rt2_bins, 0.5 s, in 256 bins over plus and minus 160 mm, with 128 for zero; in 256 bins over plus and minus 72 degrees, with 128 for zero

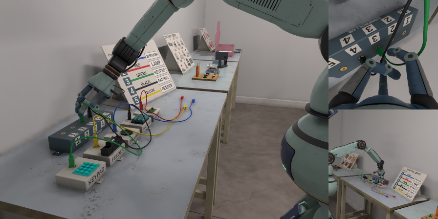R 702 20 79, 45 46 -76, 53 55 64, 29, tips 0 29 102, 17 9 146, -17 10 147. Base. Camera 191 722 378, 29 -90 -33, -95 -31 0

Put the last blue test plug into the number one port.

0 103 106 189 111 135 134 205 128 128 128 128 128 128 128 128 128 128 128 128
